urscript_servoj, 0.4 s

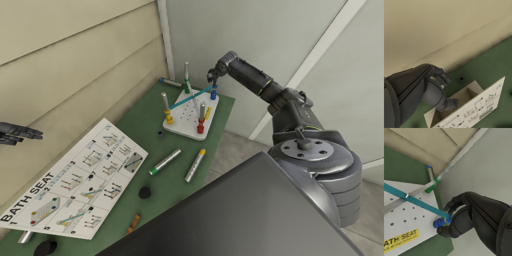R joints 47 58 -42 78 50 -60 23, 613 -448 247, 2 -6 -100, 99 -17 3, 37, tips 13 14 105, 20 64 106, 5 64 105, -9 34 55, -18 33 50. L joints 83 64 -78 92 86 -75 71, 558 305 346, -15 -54 -83, -76 -46 45, 40, tips 13 -13 104, 20 -66 105, 5 -65 105, -8 -34 55, -18 -33 51. Torso joints 713. Base. Camera 116 -35 712, 49 -28 -82, -49 -87 0
servoj([0.8281, 1.0056, -0.7312, 1.3624, 0.8721, -1.0391, 0.3945]) # right
rq_move(139) # right
set_thumb([0.013, 0.014, 0.105]) # right
set_index([0.020, 0.064, 0.106]) # right
set_middle([0.005, 0.064, 0.105]) # right
set_ring([-0.009, 0.034, 0.055]) # right
set_little([-0.018, 0.033, 0.050]) # right
servoj([1.4573, 1.1144, -1.3570, 1.6057, 1.5022, -1.3027, 1.2411]) # left
rq_move(129) # left
set_thumb([0.013, -0.013, 0.104]) # left
set_index([0.020, -0.066, 0.105]) # left
set_middle([0.005, -0.065, 0.105]) # left
set_ring([-0.008, -0.034, 0.055]) # left
set_little([-0.018, -0.033, 0.051]) # left
set_torso([0.713])
set_base([0.000, 0.000, 0.0000])

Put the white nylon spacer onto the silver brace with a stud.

servoj([0.8310, 1.0038, -0.7316, 1.3609, 0.8708, -1.0412, 0.3938]) # right
set_index([0.020, 0.063, 0.105]) # right
set_middle([0.006, 0.064, 0.105]) # right
set_little([-0.017, 0.033, 0.050]) # right
servoj([1.5004, 1.2198, -1.4299, 1.7093, 1.5590, -1.3891, 1.3089]) # left
set_base([0.000, 0.000, -0.0003])
